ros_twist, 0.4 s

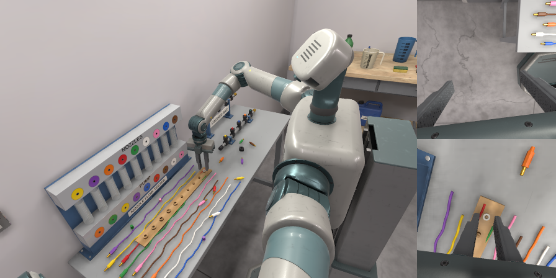R 545 -209 43, 0 0 -100, -100 -9 0, 28. L 397 602 261, 0 0 -100, 0 -100 0, 128. Base. Camera 76 613 876, 38 -73 -57, -91 -40 -9

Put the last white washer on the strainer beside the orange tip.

right_twist: {linear: {x: 0.000, y: -0.003, z: -0.010}, angular: {x: 0.00, y: 0.00, z: 0.00}}
right_gripper: {position: 0.028}
left_twist: {linear: {x: 0.000, y: 0.000, z: 0.000}, angular: {x: 0.00, y: 0.00, z: 0.00}}
left_gripper: {position: 0.128}
cmd_vel: {linear: {x: 0.000, y: 0.000}, angular: {z: 0.000}}
